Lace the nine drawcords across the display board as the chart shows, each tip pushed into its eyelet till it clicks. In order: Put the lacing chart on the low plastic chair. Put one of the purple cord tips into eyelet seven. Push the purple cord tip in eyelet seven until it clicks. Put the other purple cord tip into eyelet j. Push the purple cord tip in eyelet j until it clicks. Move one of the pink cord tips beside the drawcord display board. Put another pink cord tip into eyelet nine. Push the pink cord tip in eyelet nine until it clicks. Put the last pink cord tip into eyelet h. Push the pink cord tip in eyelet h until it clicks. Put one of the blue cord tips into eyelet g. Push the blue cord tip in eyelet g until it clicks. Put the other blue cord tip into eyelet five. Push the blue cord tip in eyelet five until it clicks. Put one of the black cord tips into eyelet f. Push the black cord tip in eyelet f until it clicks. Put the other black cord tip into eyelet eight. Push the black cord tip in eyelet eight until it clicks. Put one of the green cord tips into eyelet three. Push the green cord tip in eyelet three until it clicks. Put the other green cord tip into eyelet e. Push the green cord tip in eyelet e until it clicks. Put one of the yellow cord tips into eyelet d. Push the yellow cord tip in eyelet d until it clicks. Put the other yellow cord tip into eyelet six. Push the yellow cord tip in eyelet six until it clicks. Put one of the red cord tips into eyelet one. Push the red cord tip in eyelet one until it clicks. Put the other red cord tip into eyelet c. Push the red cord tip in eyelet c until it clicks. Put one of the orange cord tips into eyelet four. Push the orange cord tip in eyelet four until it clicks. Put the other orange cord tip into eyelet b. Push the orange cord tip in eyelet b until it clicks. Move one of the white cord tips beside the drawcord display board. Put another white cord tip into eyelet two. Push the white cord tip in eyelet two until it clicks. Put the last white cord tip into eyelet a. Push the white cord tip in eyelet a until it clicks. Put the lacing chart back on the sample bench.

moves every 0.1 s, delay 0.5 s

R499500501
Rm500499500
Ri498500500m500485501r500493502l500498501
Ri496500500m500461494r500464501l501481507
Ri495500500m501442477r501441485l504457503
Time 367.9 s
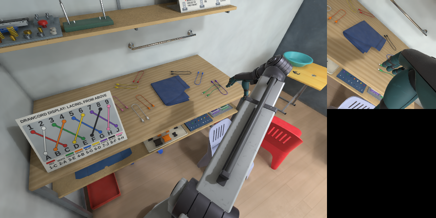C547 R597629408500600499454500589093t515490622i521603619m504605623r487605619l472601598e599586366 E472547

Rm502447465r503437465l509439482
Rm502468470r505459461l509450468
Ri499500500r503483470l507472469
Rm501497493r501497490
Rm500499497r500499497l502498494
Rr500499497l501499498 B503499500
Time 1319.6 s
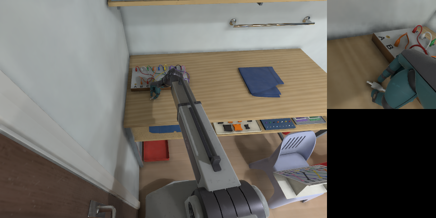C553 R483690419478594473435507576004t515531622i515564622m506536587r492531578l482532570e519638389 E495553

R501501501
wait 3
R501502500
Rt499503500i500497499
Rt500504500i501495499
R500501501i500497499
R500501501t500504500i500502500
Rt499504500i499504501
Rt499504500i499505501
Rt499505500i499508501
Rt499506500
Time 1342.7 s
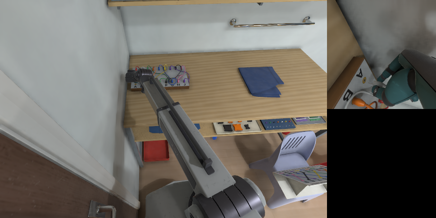C553 R452677443512573568401506511000t517538623i516561622m507533576r492529568l483531561e485633387 E495553

R502504499500500504500
R502505500
R501504501
R501503501
R501502501
R501502501
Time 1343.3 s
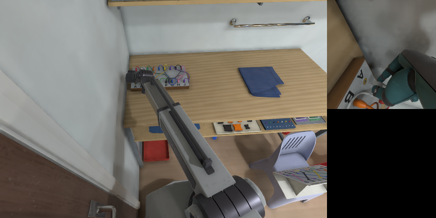C553 R452678443508573568401501511000t517538623i516561622m507533576r492529569l483531561e486635386 E495553

hold
Rt500508497r500500499
R501500500
hold
Rt500509496i501492498
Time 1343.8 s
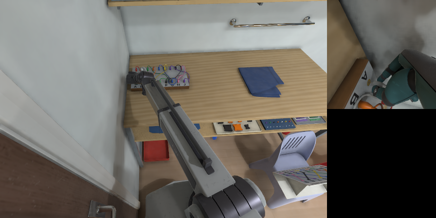C553 R452680443508573568401501511000t517538623i516561622m507533576r492529569l483531561e486637386 E495553

R502501500t500511496i501490498m500500498r500500497l501500499
Rt501511496m500500497r500500496l501500498
R502502500i502489497m500499496l501500497
R502502501m500500496r500500496
R502503501t501512495i502488497
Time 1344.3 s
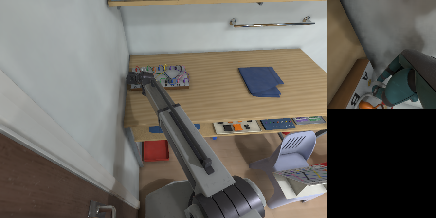C553 R452680443508573568401501511000t517538622i516561622m507533576r492529569l483531561e486637386 E495553

Rt501514494i502486496m500500498
R501503501t501516493i502484495
R501503501t502517492i503481494
Rt502519491i503479493
Rt503521490i504477492r499500498
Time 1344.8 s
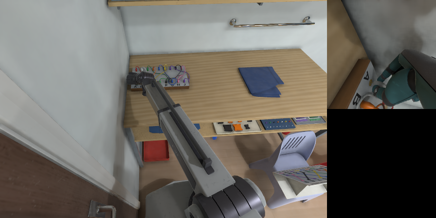C553 R453681443508573568401501511000t517539622i516562622m507533572r492529565l483531558e487637386 E495553

Rl501500500
Ri504478493m500500499
Rr500500498
R501503500
hold
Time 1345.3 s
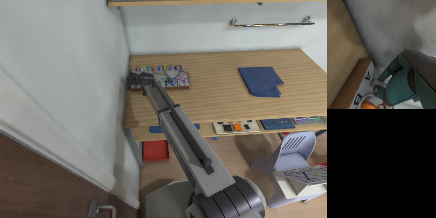C553 R453681443508573568401501511000t517540622i516562622m507533570r492529565l483530557e487638386 E495553

R502503501
R503503502
R502503501
Rt503519491
hold
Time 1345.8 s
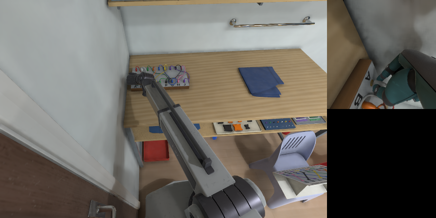C553 R453681443508573568401501511000t517541622i518562622m507533570r492529564l483530557e487638386 E495553

hold
R502501500t504523488i503472489
R502499500t503518491i502478492r500500499l500501500
R501499501t501506497i501492498l500501500
Rt499500500i501501500r499500500l500500501
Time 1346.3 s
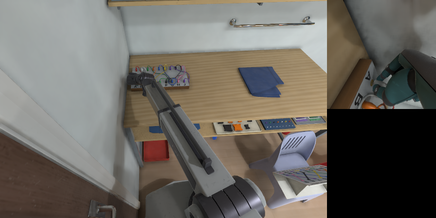C553 R453682443508573568401501511000t517541621i518562622m507533570r492529564l483530557e487638386 E495553

R501499500t499500500r500500501l500499500
Rt499499500i500501500r500500501
R501497500r500500499
R500495500t499497500i500502501r500500499
R500494500501500501500i500503501
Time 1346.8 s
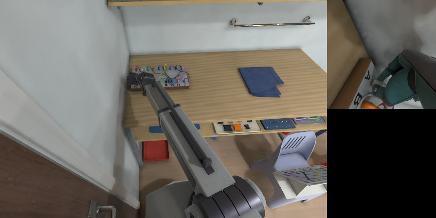C553 R453681443508573568401501511000t518539622i517563622m507533570r492529564l482531557e487637386 E495553

R500495500
R501497501501500500500t499495500i499500500m500501507r500500503l501501506
R501499501i499498500m500501511r500499506l500500505
Rt499496500i499497500m500502512r499501509l500501509
Rt499502500i499498500m499503512r499503511l500502511
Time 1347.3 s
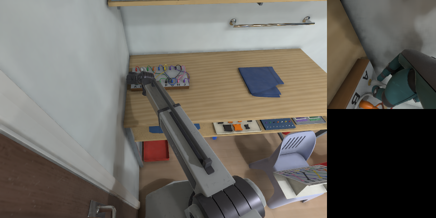C553 R452679443508573568401501511000t517537622i517566623m507533570r492529564l482530556e487636386 E495553

Rt499505500i500495499
Ri500495499
Rt499504500m500501501l500501502
Rt499504500i499502500
Rt500504500
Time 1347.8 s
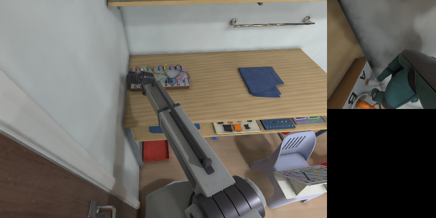C553 R452679443508572569401501511002t516532622i516565623m507534582r492530573l482531565e487636385 E495553

Rt500504500
Rt500505500i500502501
Rt500501499i499505501
Rt500505498i500501500m500499497r500499497l501500498
Rt500506498i500498500m500498496r500499496l501499497
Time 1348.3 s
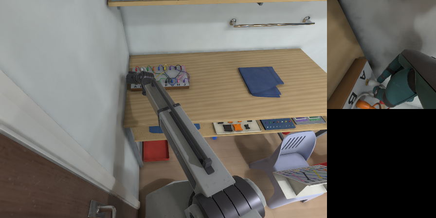C553 R452679443508572569401501511000t515539622i516562622m506536587r491532578l482532570e487636385 E495553

Rm500498496r500499496l501499496
Rm500498496r500499496l501499497
Rt501508497i501494499r500499496
Rt502516493i502486497m501498496r500499496l501500497
Rt501512495i501491498m501498496r500499496l501500496
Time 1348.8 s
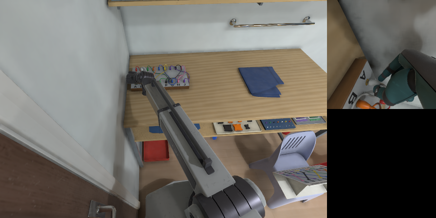C553 R452679443508572569401501511000t515541622i515565622m506537586r492531577l482532569e487636385 E495553

Rt501514495i502490498r500499496
Rt501515494i502490497m500498496r500499496l501500496
R502500501t501516494i502489497r500499496l501500496
Rt501516494i501488497m500498496r500499496
R502501501t501517494r500500496l500500497
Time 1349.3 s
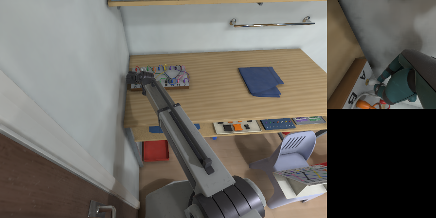C553 R452679443508572569401501511000t516543622i516561622m506536584r492530572l483531563e487636385 E495553

Rt501517493i502486496m500498496r500500496
R501502500t502519492i503485496
R501503501t502522489i503482494r500500497
R501504501t503525488i504479493m501499496
R501505501t504527486i504476491
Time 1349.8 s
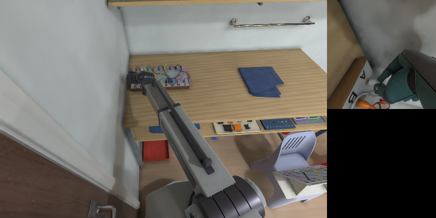C553 R453679443508572569401501511000t516543622i516561622m506537583r492528566l483531558e487636385 E495553

R501505501t504528485i504474490m501499496
R502506501m500499496
R502506502
hold
R502507502
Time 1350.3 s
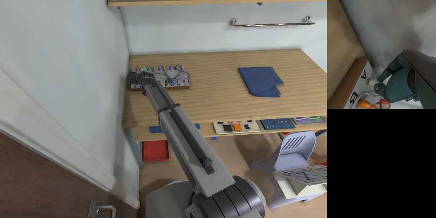C553 R452678442508572569401500512000t515544622i516561622m506537581r492528564l483531556e486635384 E495553

R502508502m501499496
hold
hold
hold
R501502501t504524487i504476492m500499498r499500500l501500502
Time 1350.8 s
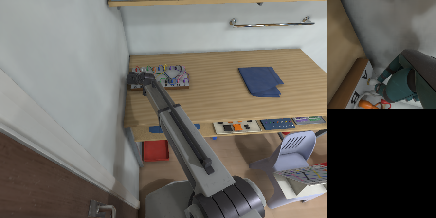C553 R452678442508572569401500512000t514545622i516562622m506538580r492528564l483531556e486636384 E495553

R501500501t502510494i502486496m500499500r499500503l501499505
Rt501493499i500498500m500498505r499501508l500500509
R501500500t500486500i498502500m500499504l499502513
R502495498t500486500i499503500r500501505
R502490496m500500505r500501503
R505483493499503500500t500496500r500501503l501501502
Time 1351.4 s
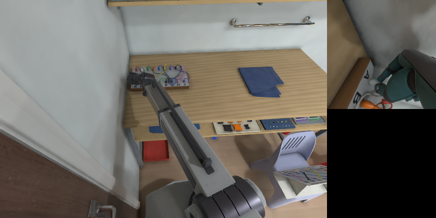C553 R452679442508572569401500512000t515545622i518562622m506538579r492528565l483531557e486636384 E495553

R509479491499506500500t500500501r500501503l501501502
R517480491498510500500t500501500r500501503
R524482493497514499500t500501500
R529486495497516499500
R530488496497517500500
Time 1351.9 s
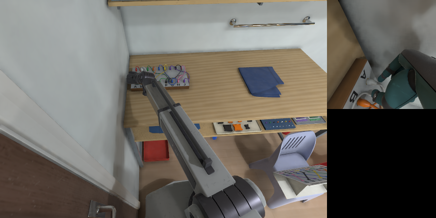C553 R454676441509572568401501512005t515530622i515565623m507536586r492530575l481532569e487633383 E495553

R531491497496518500500
R531493498496518499500
R532494497496518499500
R533495495497518500500
R535496493497518501500
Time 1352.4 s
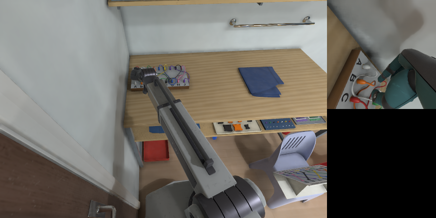C553 R467667437526575560407502537004t515531622i515565623m507536587r492531578l481533571e491624376 E495553

R536497491496518501500
R538497489496518500500
R539497487496518500500
R540498484497518501500
R542499483497518501500
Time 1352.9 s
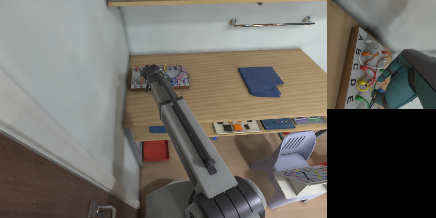C553 R485664433543579543425505565004t515531622i515565623m507536587r492531578l482533571e496620372 E495553

R543499482496518501500
R543499481496518502500
R543499480497518502500
R545499479497518502500
R545499478497517502500
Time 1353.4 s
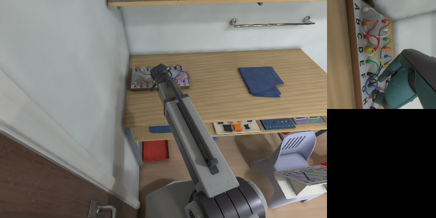C553 R507662424552582522450508586004t515531622i515565623m507536587r492531578l482533571e506617367 E495553

R545499478497517502500
R545499478497518502500
R546500480498518502500
R545500483498517503500
R545500485498517503500
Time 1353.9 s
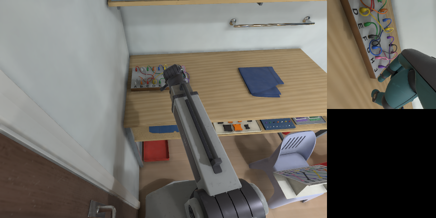C553 R531662412552586500481511597004t515531622i515565623m507536587r492531578l482533571e519614361 E495553

R546500487498517502500
R547500487498517502500
R548500486499517503500
R549500484499517503500
R549500483499517503500
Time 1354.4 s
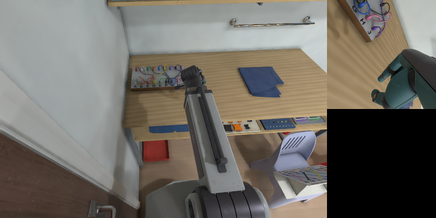C553 R557661400542588480516514598004t515531622i515565623m507536587r492531578l482533571e535612357 E495553

R549500481499516502500
R550500479499516502500
R550501476500516503500
R549501474500516503500
R548500473500516502500
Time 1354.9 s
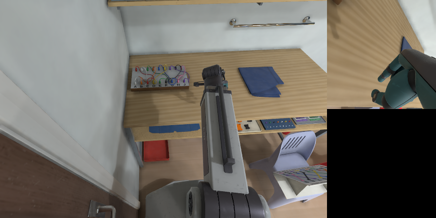C553 R580661391530590469542517589004t515531622i515565623m507536587r492531578l482533571e554611356 E495553

R547500471500516502500
R545501469500515502500
R544501467501515502500
R542501465501516502500
R540502463501517502500
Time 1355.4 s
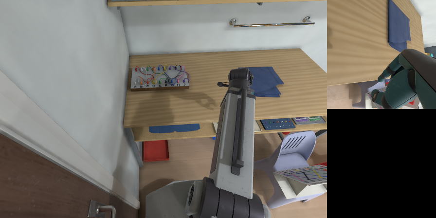C553 R607661377514592462566520572004t515531622i515565623m507536587r492531578l482533571e575610350 E495553

R536502465501515502500
R522501478500509501500
hold
R501500501
hold
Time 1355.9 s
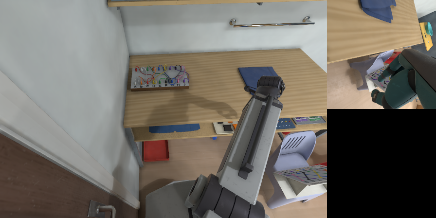C553 R629662358497593463584522550004t515531622i515565623m507536587r492531578l482533571e595609339 E495553

R502501498500501500500
R514502483501507501500
R528502467501514502500
R534502461502517503500
R534503462502518502500
